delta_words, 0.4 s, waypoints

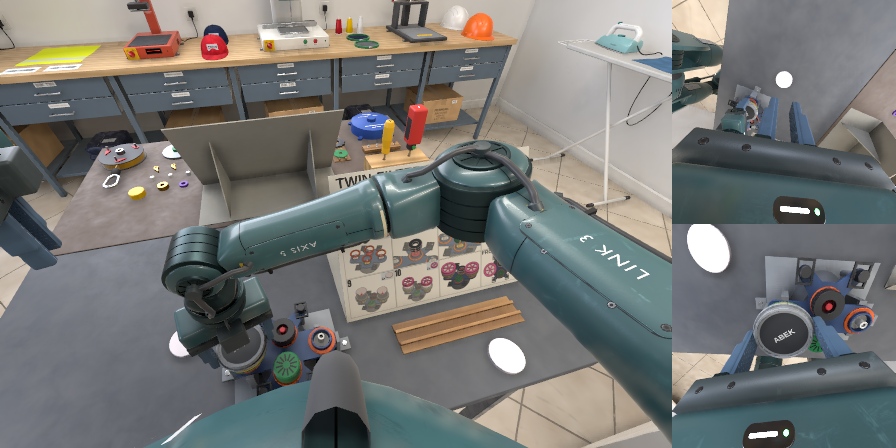R -148 458 192, 0 100 -1, 86 1 51, 77. L -332 252 214, 0 100 0, -42 0 91, 17. Base. Head 0 45. Camera 570, 0 70 71, 100 0 0

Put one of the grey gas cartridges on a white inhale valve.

R left 1 down 7 close 6 L right 0 B500500500
